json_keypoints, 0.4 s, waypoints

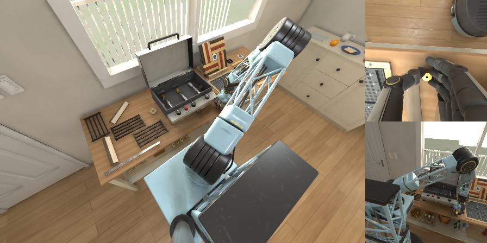R 387 -565 23, 1 -3 -100, 5 100 -3, 8, tips 0 -13 174, 30 7 176, 0 18 177, -30 17 177. Base. Camera -5 162 955, 42 -32 -85, -60 -80 0
{"arm": {"points": [385.3, -561.2, 142.7, 386.1, -578.7, 23.2, 387.6, -550.6, 22.4], "thumb": [0.0, -13.4, 174.3], "index": [30.3, 7.1, 176.4], "middle": [0.0, 18.0, 176.9], "ring": [-30.3, 17.1, 177.5]}, "base": [0.0, 0.0, 0.000]}

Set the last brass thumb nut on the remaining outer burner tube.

{"arm": {"points": [385.3, -561.9, 181.0, 386.0, -575.9, 61.4, 387.1, -555.9, 60.8], "thumb": [0.0, -11.9, 173.8], "index": [30.3, 7.4, 176.5], "middle": [0.0, 14.9, 177.0], "ring": [-30.3, 13.2, 176.5]}}
